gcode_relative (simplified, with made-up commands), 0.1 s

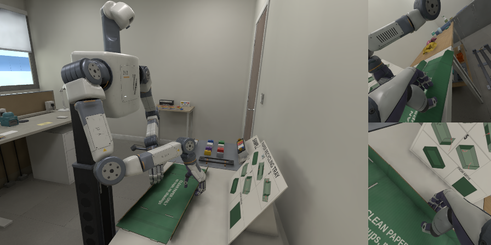R 440 -37 60, -33 -1 -94, 94 3 -33, 41, tips 15 19 124, 21 76 126, 4 75 125, -12 75 122, -27 77 109. L 235 -14 49, 16 -31 -94, -43 84 -35, 28, tips 15 -25 125, 21 -68 125, 4 -68 125, -12 -69 122, -28 -71 109. Base. Camera 558 -808 588, -20 94 -26, 98 21 3

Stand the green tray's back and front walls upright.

T1 G91 G1 X-6.8 Y1.1 Z0.0 A0.1 B-1.7 C0.0 S32.2
T1 M100 (thumb) 0.6 6.0 -1.5
T1 M100 (index) -0.4 -4.8 -0.8
T1 M100 (middle) 0.0 -0.9 -1.0
T1 M100 (little) 0.0 -1.1 0.0
T2 G91 G1 X1.6 Y-0.6 Z1.7 A0.1 B0.1 C-2.0 S29.0
